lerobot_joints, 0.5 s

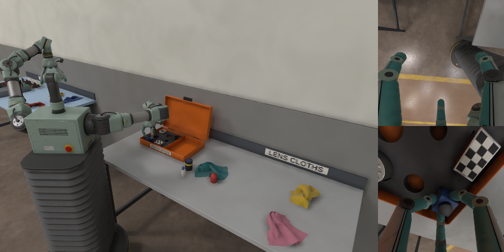R joints 87 59 -99 91 -119 95 39, 496 -392 59, -3 1 -100, -82 58 3, 33, tips 0 -17 145, 26 14 146, -24 13 146. L joints 142 29 -118 65 -104 140 -112, 493 251 495, 0 0 -100, 0 -100 0, 142, tips 0 82 147, 71 -41 147, -71 -41 147. Torso joints 367. Base. Camera -1206 -702 966, 90 1 -43, 1 -100 1
{"right_j1.pos": 87.3, "right_j2.pos": 59.0, "right_j3.pos": -99.5, "right_j4.pos": 91.1, "right_j5.pos": -118.7, "right_j6.pos": 94.9, "right_j7.pos": 38.7, "right_grip.pos": 24, "right_thumb_x.pos": 0.0, "right_thumb_y.pos": -17.3, "right_thumb_z.pos": 145.1, "right_index_x.pos": 25.7, "right_index_y.pos": 13.8, "right_index_z.pos": 145.7, "right_middle_x.pos": -24.4, "right_middle_y.pos": 13.2, "right_middle_z.pos": 145.8, "left_j1.pos": 141.6, "left_j2.pos": 28.8, "left_j3.pos": -117.7, "left_j4.pos": 65.2, "left_j5.pos": -104.5, "left_j6.pos": 140.4, "left_j7.pos": -112.1, "left_grip.pos": 100, "left_thumb_x.pos": 0.0, "left_thumb_y.pos": 82.0, "left_thumb_z.pos": 146.6, "left_index_x.pos": 71.1, "left_index_y.pos": -41.1, "left_index_z.pos": 146.5, "left_middle_x.pos": -71.1, "left_middle_y.pos": -41.0, "left_middle_z.pos": 146.5, "t1.pos": 366.7, "forward.pos": 0.0, "left.pos": 0.0, "turn_left.pos": 0.0}

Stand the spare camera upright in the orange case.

{"right_j1.pos": 85.3, "right_j2.pos": 58.7, "right_j3.pos": -99.3, "right_j4.pos": 90.5, "right_j5.pos": -118.9, "right_j6.pos": 92.9, "right_j7.pos": 39.6, "right_grip.pos": 13, "right_thumb_x.pos": 0.0, "right_thumb_y.pos": -10.6, "right_thumb_z.pos": 142.0, "right_index_x.pos": 5.4, "right_index_y.pos": 6.7, "right_index_z.pos": 137.2, "right_middle_x.pos": -3.4, "right_middle_y.pos": 8.0, "right_middle_z.pos": 137.7, "left_j1.pos": 141.6, "left_j2.pos": 28.7, "left_j3.pos": -117.7, "left_j4.pos": 65.2, "left_j5.pos": -104.5, "left_j6.pos": 140.4, "left_j7.pos": -112.1, "left_grip.pos": 100, "left_thumb_x.pos": 0.0, "left_thumb_y.pos": 82.0, "left_thumb_z.pos": 146.6, "left_index_x.pos": 71.1, "left_index_y.pos": -41.1, "left_index_z.pos": 146.5, "left_middle_x.pos": -71.1, "left_middle_y.pos": -41.0, "left_middle_z.pos": 146.5, "t1.pos": 366.7, "forward.pos": -0.2, "left.pos": -0.1, "turn_left.pos": 0.0}
